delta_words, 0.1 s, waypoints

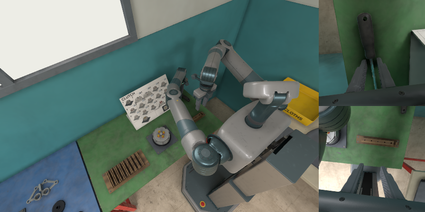R 205 756 556, 0 100 0, 84 0 54, 46. L 117 1049 929, 0 100 0, -78 0 -63, 28. Base. Camera 1065, -6 80 60, 100 8 0

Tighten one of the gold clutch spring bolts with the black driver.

R right 0 tipaway 0 L right 0 cw 1 close 28 B501500500
